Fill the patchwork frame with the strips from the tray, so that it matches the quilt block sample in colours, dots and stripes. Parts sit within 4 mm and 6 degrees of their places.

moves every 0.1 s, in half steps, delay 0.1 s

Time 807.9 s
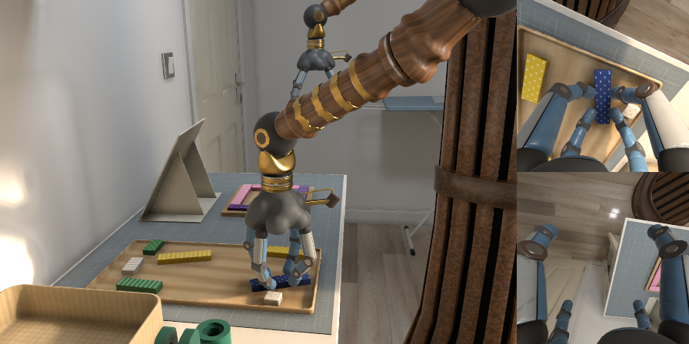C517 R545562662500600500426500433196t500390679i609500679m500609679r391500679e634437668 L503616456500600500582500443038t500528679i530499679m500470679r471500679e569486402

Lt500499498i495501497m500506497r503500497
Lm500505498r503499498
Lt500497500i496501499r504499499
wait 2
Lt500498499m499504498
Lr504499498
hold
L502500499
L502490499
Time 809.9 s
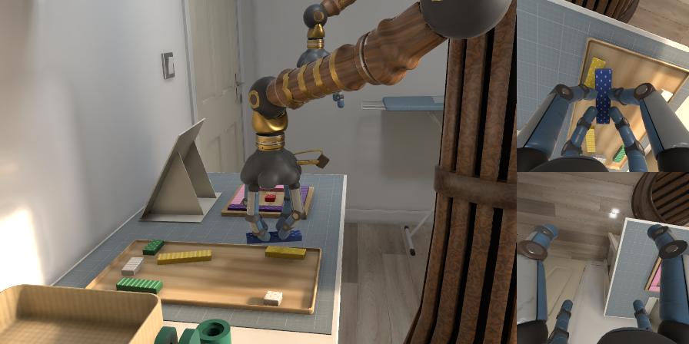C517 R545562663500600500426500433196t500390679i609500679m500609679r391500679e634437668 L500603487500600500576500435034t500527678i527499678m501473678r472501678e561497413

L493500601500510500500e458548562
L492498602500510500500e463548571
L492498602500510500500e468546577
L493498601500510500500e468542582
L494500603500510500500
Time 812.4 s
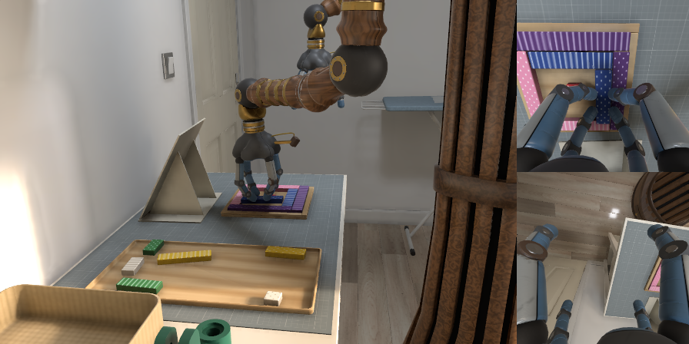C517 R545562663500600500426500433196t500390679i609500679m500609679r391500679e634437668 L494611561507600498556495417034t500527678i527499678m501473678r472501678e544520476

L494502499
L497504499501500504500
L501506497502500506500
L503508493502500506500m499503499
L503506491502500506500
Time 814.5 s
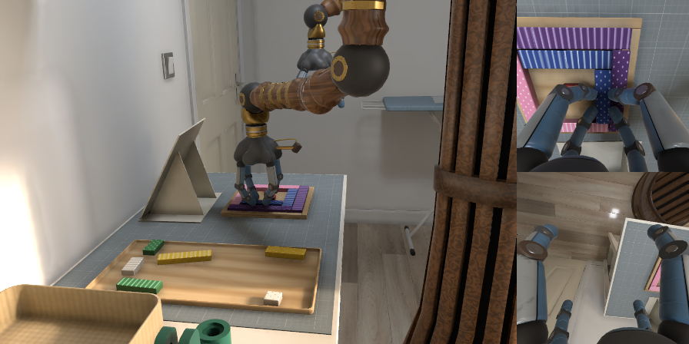C517 R545562663500600500426500433196t500390679i609500679m500609679r391500679e634437668 L494614561502600499556498417034t500527678i527499678m502473678r472501678e545520474

Li505501501
hold
Lm500499500r498500501
Lr498500501
Lr497499501
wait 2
L501484497
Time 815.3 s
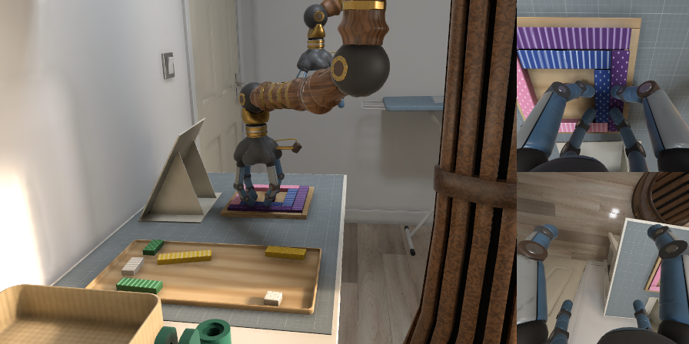C517 R545562663500600500426500433196t500390679i609500679m500609679r391500679e634437668 L493614560502600499556498417046t500533679i533500679m500467679r468500679e545520474

L498468494
L487460477500498500500r500501500
L475460456500496500500
L461468432500492500500r501500500
L451480413500490500500e498494453
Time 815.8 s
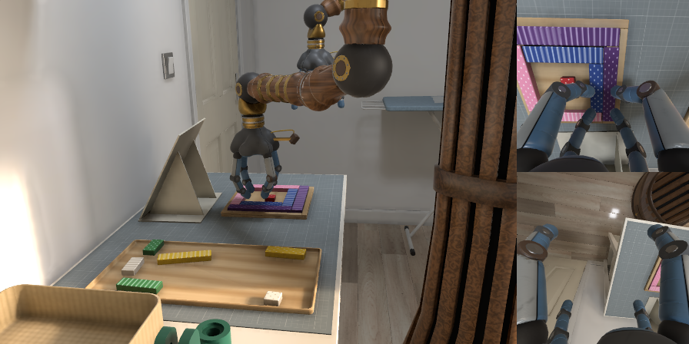C517 R545562663500600500426500433196t500390679i609500679m500609679r391500679e634437668 L490605554502600499558498418046t500533679i533500679m500467679r466500679e545519466

L448490405500490500500
L445496404500490500500
L444498405501488502500
L446500406499488503500
L447500408498488501500
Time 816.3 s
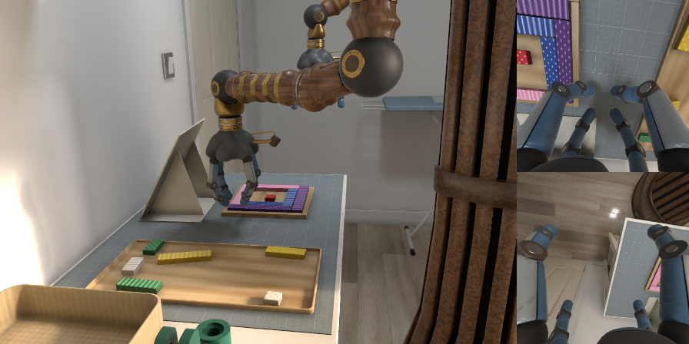C517 R545562662500600500426500433196t500390679i609500679m500609679r391500679e634437668 L476603531501600500565499424046t500533679i533500679m500467679r467500679e546517456

L447500408500490500500e501494480
L446500406501490502500e499494481
L448500405499488503500e501496487
L449502406499488503500e501500497
L449504409499490503500e496502505
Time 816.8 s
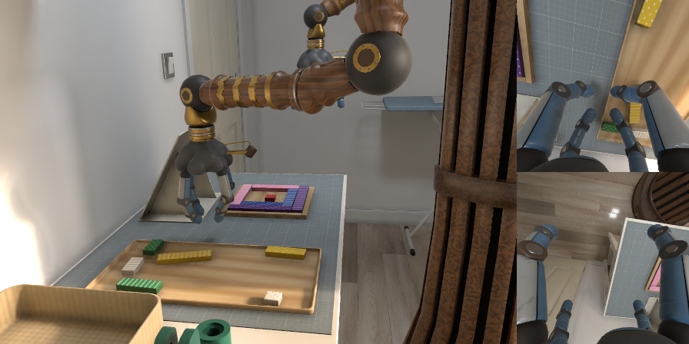C517 R545562662500600500426500433196t500390679i609500679m500609679r391500679e634437668 L460603503501600500574499432046t500533679i533500679m500467679r467500679e548516449

L455510422500490500500e492504510
L465518437500492500500e490504514
L477522458499496503500e493504514
L489522476e496502512
L496512491498498501500e496502508
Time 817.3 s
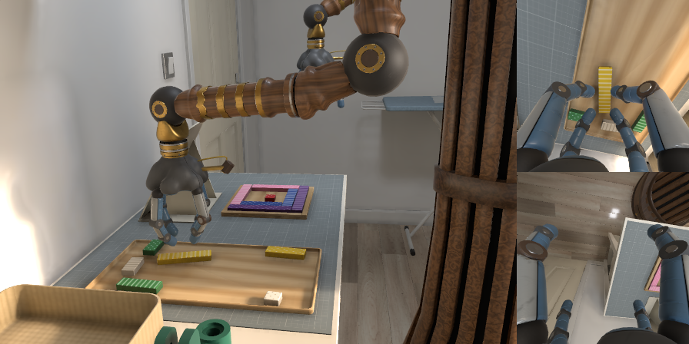C517 R545562662500600500426500433196t500390679i609500679m500609679r391500679e634437668 L450608486501600501578500438046t500533679i533500679m500467679r467500679e546517452

L501502497498498501500e496500505
Le499500503
hold
hold
hold
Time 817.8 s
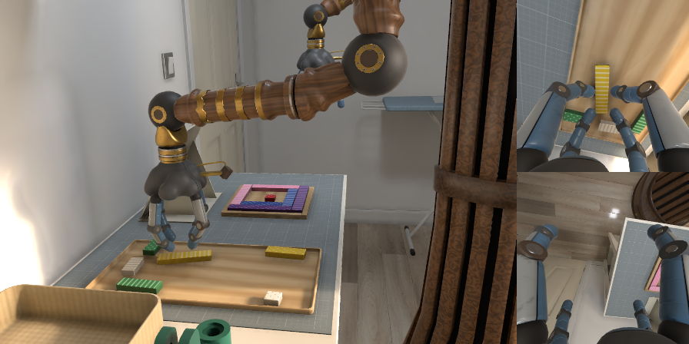C517 R545562662500600500426500433196t500390679i609500679m500609679r391500679e634437668 L450609485500600500579500438046t500533679i533500679m500467679r467500679e546516452

hold
L503498501
hold
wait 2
L503516501500502500500
L503530501500504500500
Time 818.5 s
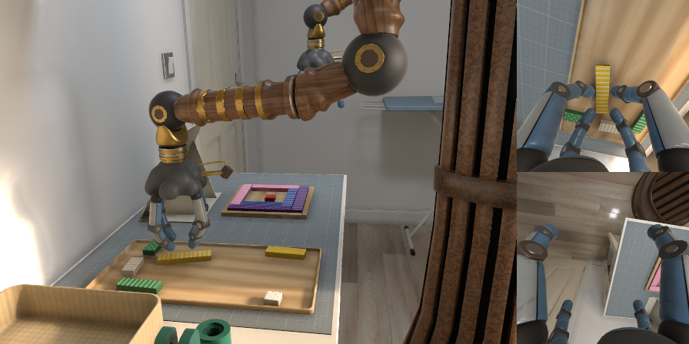C517 R545562662500600500426500433196t500390679i609500679m500609679r391500679e634437668 L450609486500600500578500438046t500533679i533500679m500467679r467500679e546516452

L503532501
L502526499
L502516499
L502508499
hold
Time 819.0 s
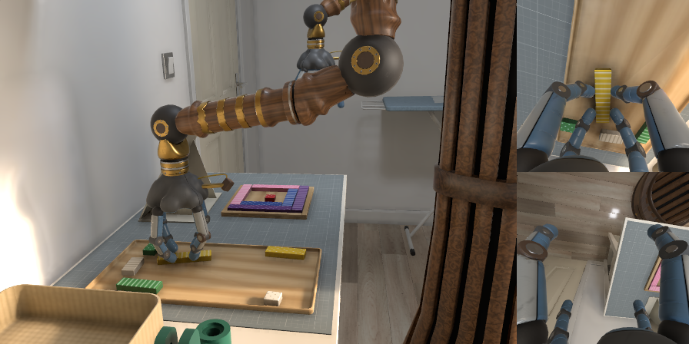C517 R545562663500600500426500433196t500390679i609500679m500609679r391500679e634437668 L450616486500600500577500437046t500533679i533500679m500467679r467500679e545517454

L502500499
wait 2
Lt500495500i494500500m500505500r506500500
hold
Lt500495500i494500500m500505500r506500500
Lt500499499i497500498m500503498r504500498
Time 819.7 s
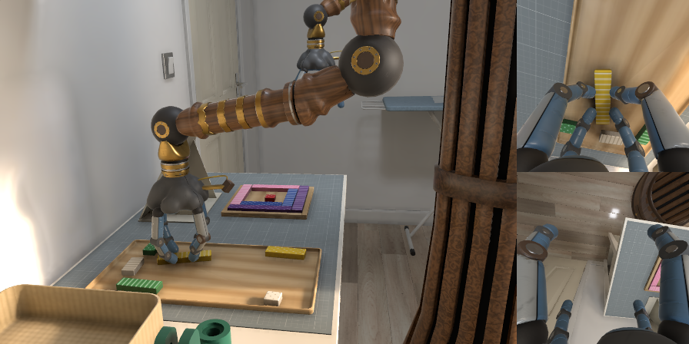C517 R545562662500600500426500433196t500390679i609500679m500609679r391500679e634437668 L450616486500600500578500437041t500530679i530500680m500469679r470500680e545517454

Lt500498498i495500497m500504497r505500497
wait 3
L502498499
L502496499
L502484499
L503468501i498501499
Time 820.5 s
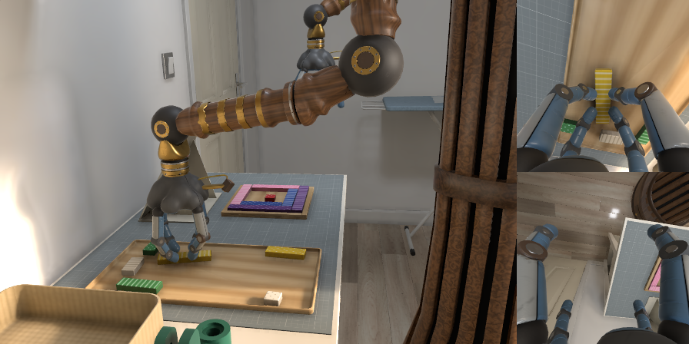C517 R545562662500600500426500433196t500390679i609500679m500609679r391500679e634437668 L450616486500600500578500437036t500528677i527499678m501472677r473501678e545517454

L507454514500496500500
L514450532500488500500
L525458558500476500500
L533470581502468499500
L536482594502466499500
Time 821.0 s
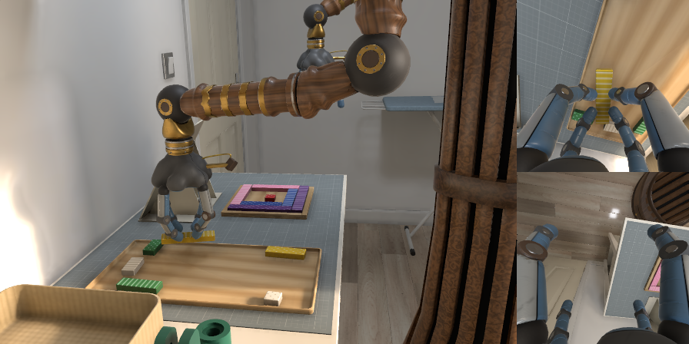C517 R545562662500600500426500433196t500390679i609500679m500609679r391500679e634437668 L453605493500600500583500445036t500528677i526499678m501472677r473501678e548517452

L537492591499464498500
L537496591501464497500
L537498591502464499500
L537500591502464499500
L537500591502466499500
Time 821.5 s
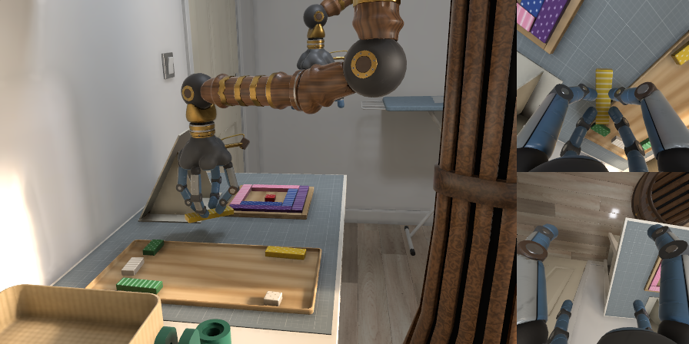C517 R545562663500600500426500433196t500390679i609500679m500609679r391500679e634437668 L464603522500600500598500480036t500528677i526499678m501472677r473501678e548519463

L537498591500466500500
L537498591500464500500
L538498592502464499500m499502500
L537498591502464499500
L537498591502466499500
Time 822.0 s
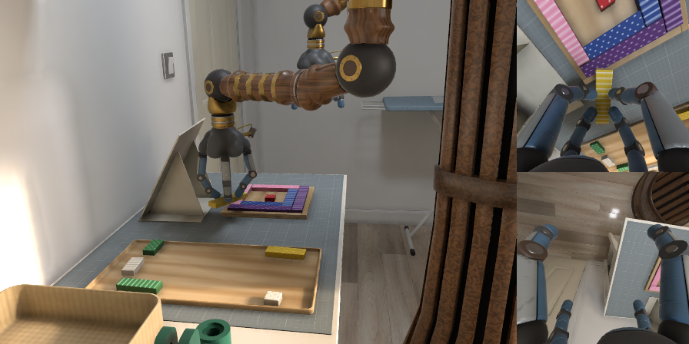C517 R545562663500600500426500433196t500390679i609500679m500609679r391500679e634437668 L473603545500600500599500511036t500528677i526499678m501472677r473501678e546520472

L536500589502466499500
L536500589502464499500
L536504589502466499500
L532510577500470500500
L527518561500474500500
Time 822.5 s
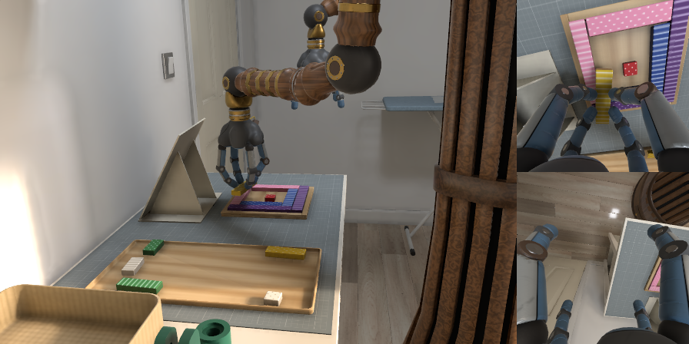C517 R545562663500600500426500433196t500390679i609500679m500609679r391500679e634437668 L483604571501600500590499543035t500528677i526499678m501472678r473501678e543520487

L518522541502484499500
L509520520502492499500
L504510507
L502502499
hold
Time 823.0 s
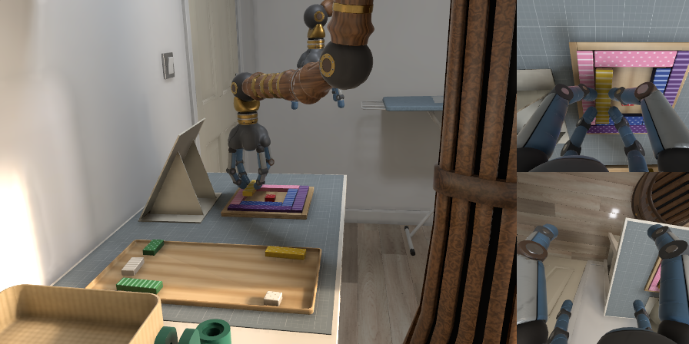C517 R545562663500600500426500433196t500390679i609500679m500609679r391500679e634437668 L487609582501600500583499556035t500528677i526499678m501472678r473501678e542519495

hold
hold
hold
hold
L499498496
hold
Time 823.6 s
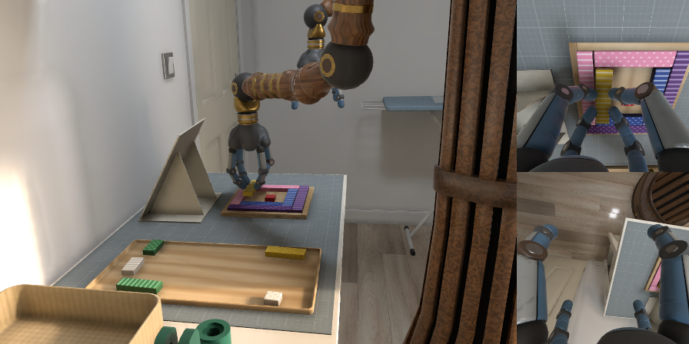C517 R545562663500600500426500433196t500390679i609500679m500609679r391500679e634437668 L487609582501600500583499556035t500528677i526499678m501472678r473501678e542519495

L499500496
hold
hold
L499502496503496501500
L498508494504492499500
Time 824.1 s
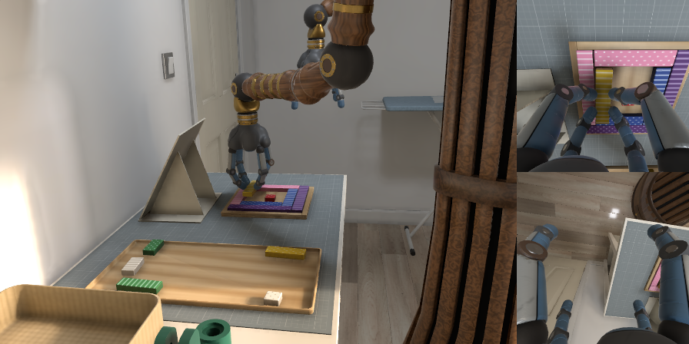C517 R545562663500600500426500433196t500390679i609500679m500609679r391500679e634437668 L487609581501600501582499557035t500528677i526499678m501472678r473501678e542519494

L498510494
L499510496
L499510498
L500510500
L500508500
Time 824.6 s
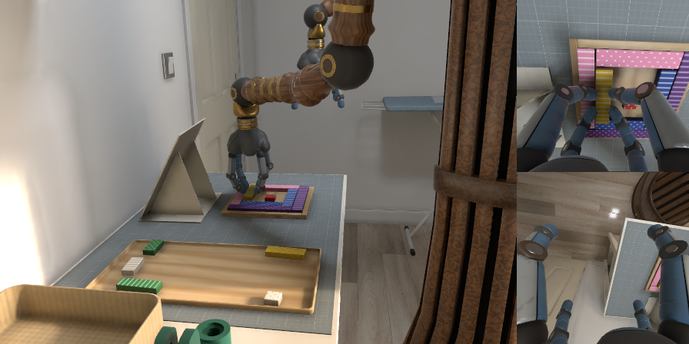C517 R545562663500600500426500433196t500390679i609500679m500609679r391500679e634437668 L487613581501600502581498558035t500528677i526499678m501472678r473501678e542519494

L497506499
L496504498
L496502498
hold
hold
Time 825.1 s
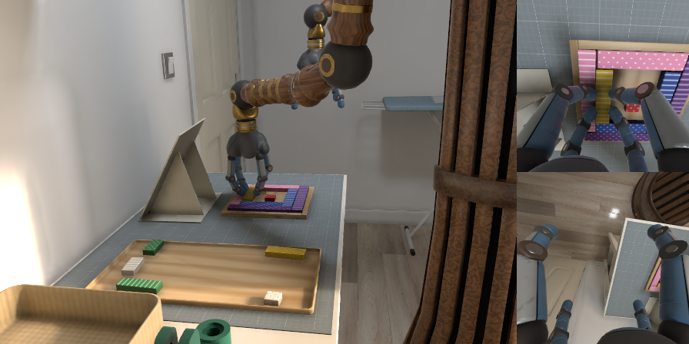C517 R545562663500600500426500433196t500390679i609500679m500609679r391500679e634437668 L486614581502600502581498558036t500528677i526499678m501472678r473501678e541519495

hold
Lt500501500i501501500m499500499r501499499
Lt500503501i504501501m499497500r497499500
Lt500505501i506501501m499495501r495499500
Lt500504501r495499501
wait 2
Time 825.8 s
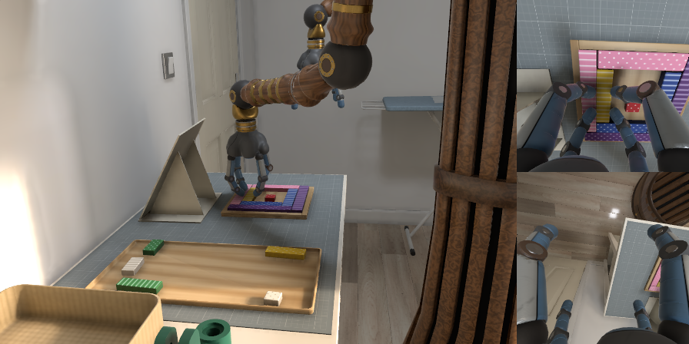C517 R545562663500600500426500433196t500390679i609500679m500609679r391500679e634437668 L486614581501600502581498558044t500533679i532500678m500468678r467500679e541519495

hold
L501486497m500498501
L501470494500502500500
L504462481500510500500m500499500
L509462463500518500500
L512470446500526500500
